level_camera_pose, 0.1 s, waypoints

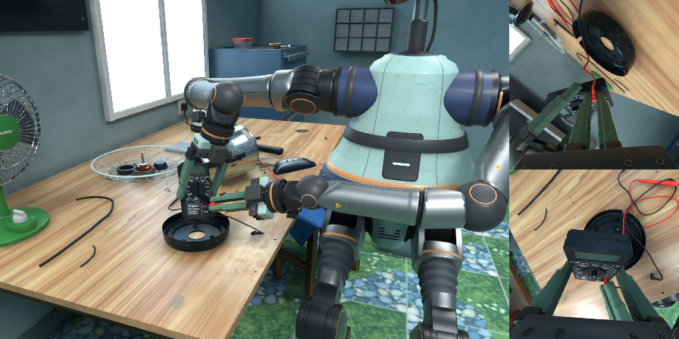R -130 349 796, -33 94 6, 80 24 55, 69. L -87 369 778, -87 29 39, -7 72 -69, 9. Camera 489, 0 34 94, 100 0 0
R468587449467594506580524555069 L478592445413529539493572431009

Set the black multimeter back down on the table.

R468587449467594506580524555055 L479591444412529539493571430000
